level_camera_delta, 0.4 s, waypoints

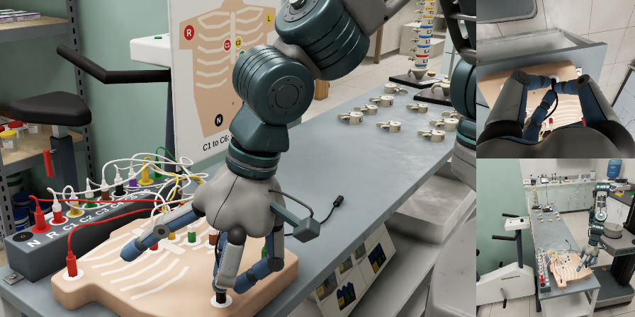R -21 388 533, -22 97 3, -98 -22 1, 124, tips 0 -25 156, 10 0 152, 0 119 142, -10 0 152. Base. Camera 459, 0 39 92, 100 0 0

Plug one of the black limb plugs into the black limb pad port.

R502498500500500499495t500505501i493500497r507500497 B500500500
